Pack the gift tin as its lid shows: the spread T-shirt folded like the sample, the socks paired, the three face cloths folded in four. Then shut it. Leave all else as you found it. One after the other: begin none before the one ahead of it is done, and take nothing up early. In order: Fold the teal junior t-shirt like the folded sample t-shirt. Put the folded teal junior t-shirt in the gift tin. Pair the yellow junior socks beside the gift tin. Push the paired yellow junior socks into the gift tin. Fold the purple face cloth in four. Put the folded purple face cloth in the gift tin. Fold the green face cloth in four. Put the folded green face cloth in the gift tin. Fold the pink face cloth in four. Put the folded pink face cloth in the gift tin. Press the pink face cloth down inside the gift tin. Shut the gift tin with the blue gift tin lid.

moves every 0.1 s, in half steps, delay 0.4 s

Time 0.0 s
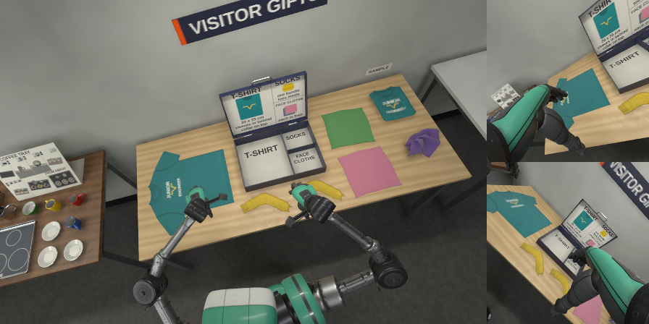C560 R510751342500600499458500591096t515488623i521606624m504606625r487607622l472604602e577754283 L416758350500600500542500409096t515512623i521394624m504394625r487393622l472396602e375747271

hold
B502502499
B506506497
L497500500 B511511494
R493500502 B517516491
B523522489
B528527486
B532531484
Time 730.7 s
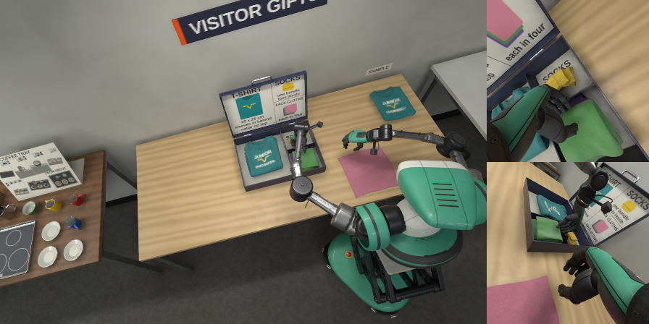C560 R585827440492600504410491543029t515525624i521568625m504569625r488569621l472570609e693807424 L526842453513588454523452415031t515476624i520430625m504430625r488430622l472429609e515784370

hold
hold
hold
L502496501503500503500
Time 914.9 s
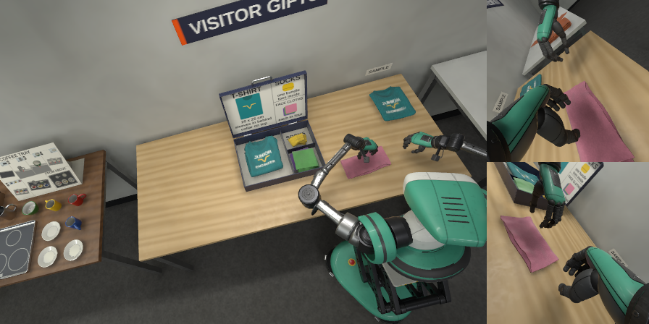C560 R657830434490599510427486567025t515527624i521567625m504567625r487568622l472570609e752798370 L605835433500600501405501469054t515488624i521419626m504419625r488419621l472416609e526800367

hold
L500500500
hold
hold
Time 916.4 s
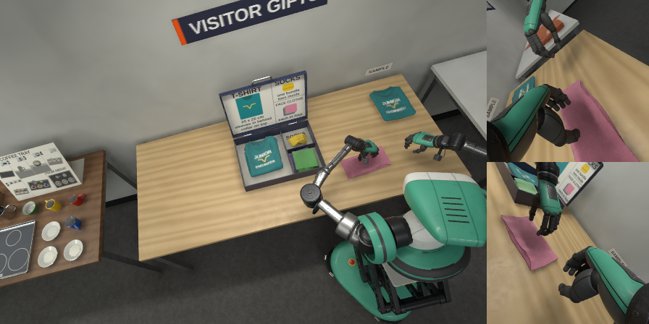C560 R659830434490599509427486567025t515527624i521567625m504567625r487568622l472570609e753797369 L607845434500600501404501472054t515488624i521419626m504419625r488419621l472416609e528805368

L503518500
hold
L501504498
L500500500
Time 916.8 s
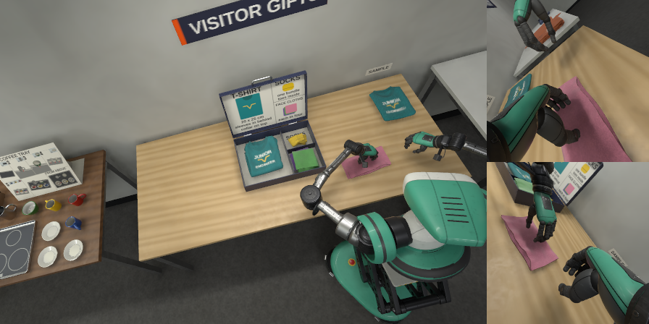C560 R658830434490599509427486567025t515527624i521567625m504567625r487568622l472570609e753797369 L609853433502600500404502471054t515488624i521419626m504419625r488419621l472416609e528808368

hold
hold
hold
hold
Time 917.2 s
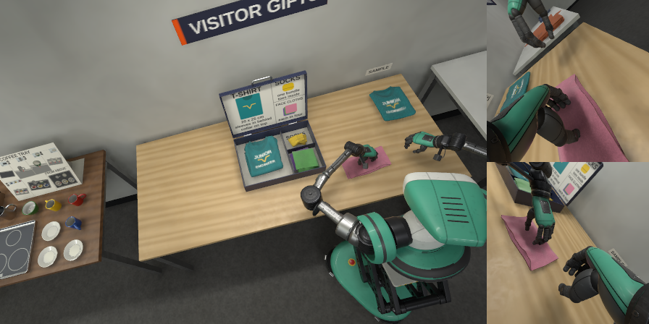C560 R659830434490599509427486567025t515527624i521567625m504567625r487568622l472570609e753797369 L609855433501600500405501470054t515488624i521419626m504419625r488419621l472416609e528808368

L501498498
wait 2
L498504499
L498508499
L500512500
L500512500
L501512498
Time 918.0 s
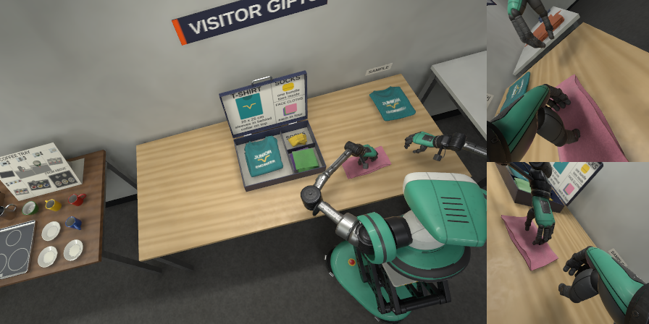C560 R659830434490599509427486567025t515527624i521567625m504567625r487568622l472570609e753797369 L609855433501600500405501470054t515488624i521419626m504419625r488419621l472416609e528808368

L500510500
L500508500
hold
R500500500 Lm500499501
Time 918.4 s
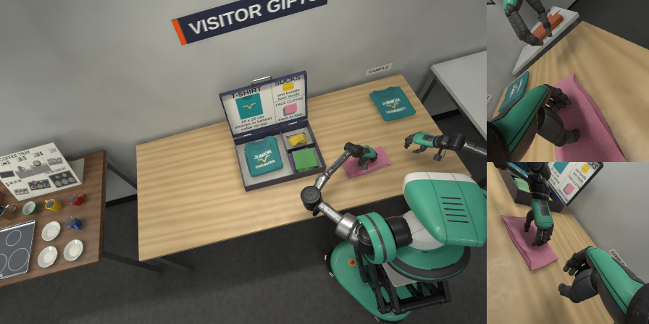C560 R659830434490599509427486567025t515527624i521567625m504567625r487568622l472570609e753797369 L609857433501600500405501470054t515488624i521419626m504419625r488419621l472416609e528809367

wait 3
L500508500t501499500m499499500
hold
Li501499500
hold
Lt501498501
Lt500496501i500502500m500502501r500503500l500503500
Lt500491500i500508500m500508500r500508500l500508500
Lt500488500i500512500m500512500r500512500l500512500
Li500512500m500513500r500512500l500512500
L498508499t500488500i500513500m500512500r500512500l500512500
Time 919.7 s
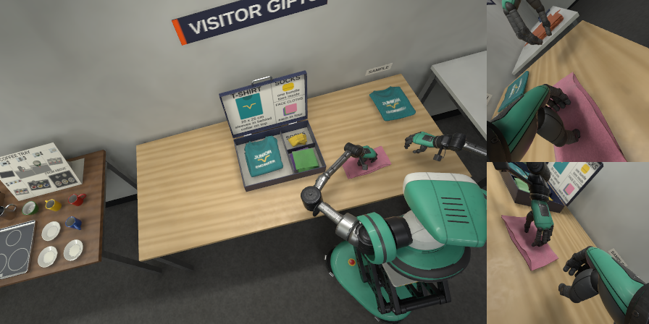C560 R659830434490599510427486567025t515527624i521567625m504567625r487568622l472570609e753797369 L609857433501600501405501470054t515488625i521419625m504419625r488419621l472416609e528810368

Lt500488500i500512500m500511500r500510500
Lt501487500i500506500m500506500r500505500l501506500
Lt501493499i500505499m500505499r500503500l501504500
Lm500502499r500503500l500503500
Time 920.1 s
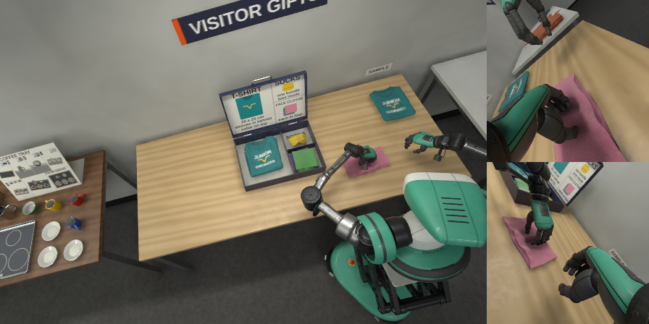C560 R659830434490599510427486567025t515527624i521567625m504567625r487568622l472570609e753797369 L609857433501600501405501470034t515480625i521431626m504431626r488432622l472430609e528810368

Lt502486496i500509498m500505499r500507500l500507500
Lt503476492i499513496m501507498
Lt503473490i499514495m501508497
Lt502479492i499511496m501507497r500503500
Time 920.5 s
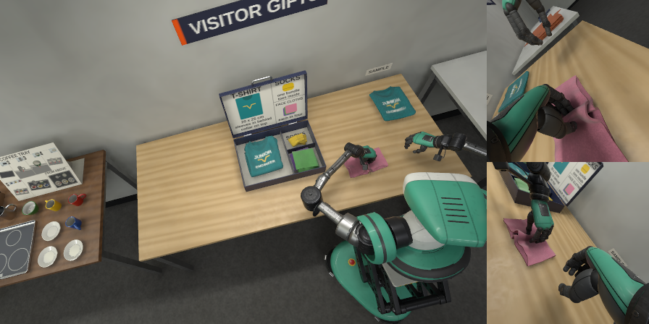C560 R659830434490599510427486567025t515527624i521567625m504567625r487568622l472570609e753797369 L609857433501600501405501470018t514472625i521439626m504439625r488440622l473438609e528810368

Lt502483494i499510497m500506498
L498508499500500500500t502485495i500509497
Lt501487496i500508497m500505498l500501500
Lt501490497i500506498r500502499
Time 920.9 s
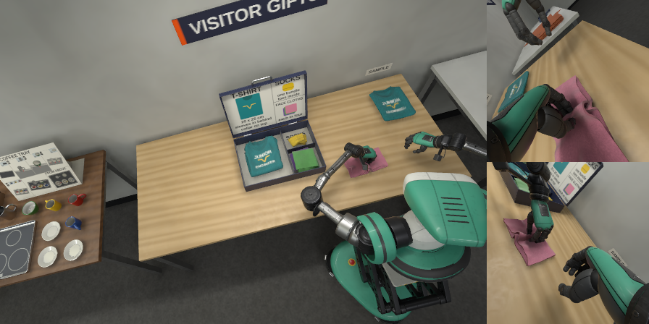C560 R659830434490599510427486567025t515527624i521567625m504567625r487568622l472570609e753797369 L609857433501600501405502470008t515464623i521443625m504441625r488446622l473445609e528810368

Lt501493498i500505499m500504499l500501500
Lt500494499i500504499m500503499
Lt500495499
Lt500496499i500503499l500501500
Lt500497499i500502499r500502500
Lt500498500m500502500
hold
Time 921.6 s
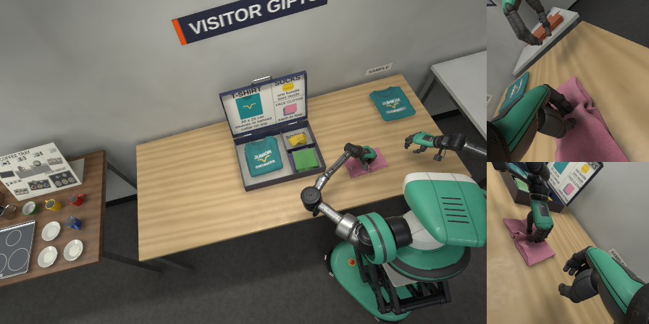C560 R659830434490599510427486567025t515527624i521567625m504567625r487568622l472570609e753797369 L610857433502600501405502470009t515467624i521443625m504441625r487447622l472447609e528810367

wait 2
Li500502500
Lt500498499
hold
Lt500498500
hold
Lt500498500
hold
Lm500502499l500501500
hold
Lt500496499i500502499m500503499
Lt500493498i500504499m500504499
Lt500492498i500505499
Lt501491498
Lr500502499
Lt500492498
Lt500494499
Lt500495499i500503499
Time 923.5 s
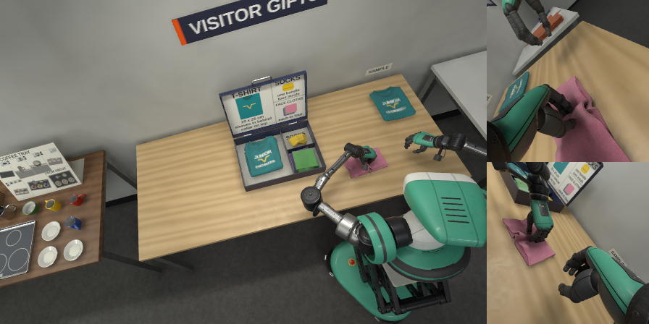C560 R659830434490599510427486567025t515527624i521567625m504567625r487568622l472570609e753797369 L610857433502600501405502470009t515467625i521444626m504442626r487448622l472448609e528810367

hold
Lt500496499l500501500
hold
Lt500497499i500502499m500503499
L497506500
L497502500
L498496499t500495499i500503499
L498490499t500493499i499504499m501504499
L497484500
L498480499
L500478500499500502500t500494499i500504499r500502500
L500478500t500495499
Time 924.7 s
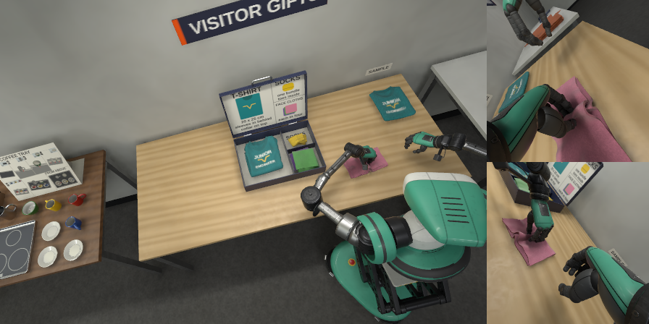C560 R659830434490599509427486567025t515527624i521567625m504567625r487568622l472570609e753797369 L609857433501600501405502470010t515468625i521443626m503442626r487449622l472449609e528809367

L500478500
L501480498l500501500
L501480498e499484502
L500480500t500495499
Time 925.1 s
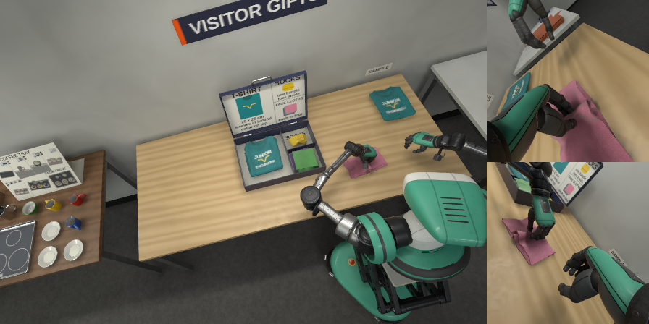C560 R658829434490599510427486567025t515527624i521567625m504567625r487568622l472570609e753797369 L609853433501600500405501470010t515468625i521443626m504442626r487450622l472449609e528808368

L497480500
L500480500
L500478500
L501480498499500502500
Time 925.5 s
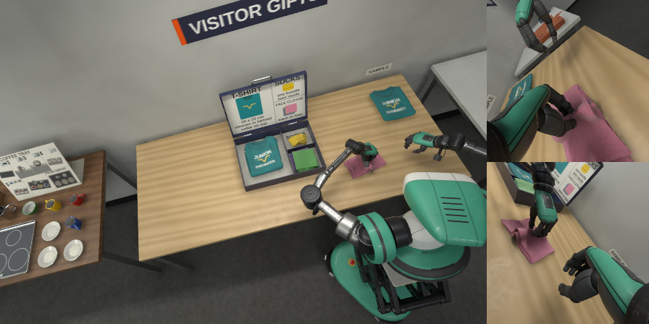C560 R658829434490599510427486567025t515527624i521567625m504567625r487568622l472570609e753796369 L609848433501600500405501470010t515468625i521443626m504442626r487451622l472449609e528805368

L501482498i500503499
L500484500
L497488500
L498492499
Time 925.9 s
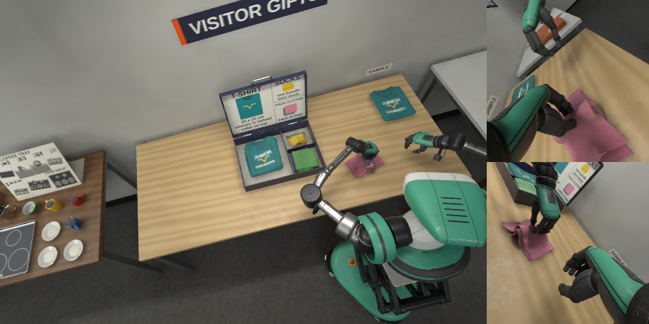C560 R658830434490599509427486567025t515527624i521567625m504567625r487568622l472570609e753797369 L609844433501600500405501470010t515468625i521444626m504442626r487451622l472450609e528803369

hold
Lt500495499
hold
hold
